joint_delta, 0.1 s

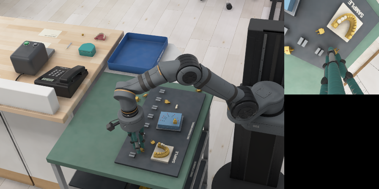R joints 35 30 40 75 -21 82 101, 375 -464 48, 1 7 -100, 19 98 7, 20. Torso joints 681. Base. Camera 1315 -8 1255, -69 -30 -66, -33 94 -9

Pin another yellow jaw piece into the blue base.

R511535459565561451394495 B500500500
